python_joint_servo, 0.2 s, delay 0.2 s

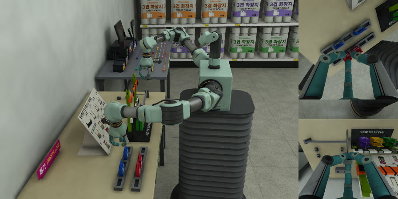R joints 129 48 -119 107 144 -101 19, 460 -269 309, 2 -1 -100, 44 90 0, 7, tips 0 -6 145, 5 3 146, -19 11 146. L joints 117 64 -124 88 -87 88 -96, 489 392 212, 2 -31 -95, 6 -95 31, 16, tips 0 16 147, 14 -8 147, -14 -8 147. Torso joints 345. Base. Camera 118 1583 1052, 16 -89 -44, -99 -16 -3
right.servo_j([2.247, 0.830, -2.085, 1.866, 2.518, -1.754, 0.331])
right.gripper.move(0.007)
right.move_thumb(0.000, -0.006, 0.145)
right.move_index(0.005, 0.003, 0.146)
right.move_middle(-0.019, 0.011, 0.146)
left.servo_j([2.036, 1.113, -2.161, 1.544, -1.511, 1.534, -1.673])
left.gripper.move(0.016)
left.move_thumb(0.000, 0.016, 0.147)
left.move_index(0.014, -0.008, 0.147)
left.move_middle(-0.014, -0.008, 0.147)
torso.move(0.345)
base.move(0.000, 0.000, 0.000)

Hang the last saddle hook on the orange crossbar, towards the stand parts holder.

right.servo_j([2.256, 0.548, -2.024, 1.710, 2.641, -1.730, 0.417])
right.gripper.move(0.010)
right.move_thumb(0.000, 0.011, 0.134)
right.move_index(-0.018, -0.010, 0.126)
right.move_middle(0.006, -0.003, 0.131)
left.gripper.move(0.015)
left.move_index(0.014, -0.008, 0.146)
base.move(0.000, 0.000, 0.001)
